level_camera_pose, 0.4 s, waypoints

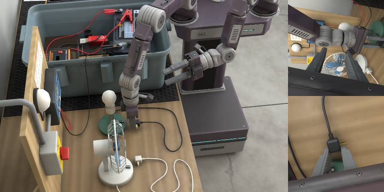R -75 1395 1161, 0 100 0, 12 0 -99, 25. L 73 1154 1201, -92 18 -34, 21 98 -3, 46. Camera 2036, -1 72 69, 100 2 0
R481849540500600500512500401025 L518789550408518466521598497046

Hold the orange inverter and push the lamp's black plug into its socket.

R489812541509600500501499400000 L513789549
